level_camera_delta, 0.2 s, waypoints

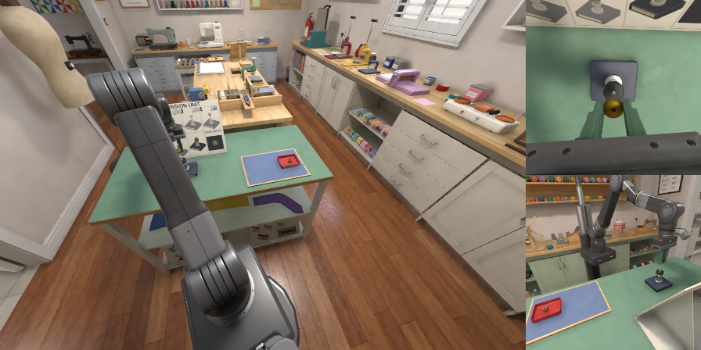R -411 527 677, 0 100 0, 94 0 35, 26. Base. Camera 675, 0 72 70, 100 0 0

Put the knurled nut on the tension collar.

R500513501500500500496 B500500500
